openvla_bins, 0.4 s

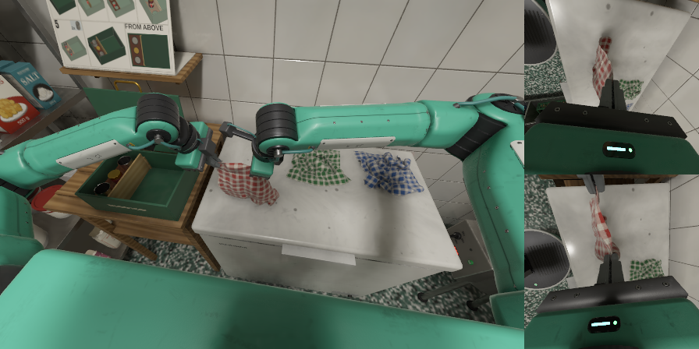R -15 -23 543, -19 27 94, 14 -94 30, 2. L -131 -34 551, 30 33 89, 15 -94 30, 2. Base. Head 9 52. Camera 655, 0 -62 -79

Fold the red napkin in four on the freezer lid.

131 95 118 136 129 128 8 131 96 118 135 128 128 8 128 128 128 128 128
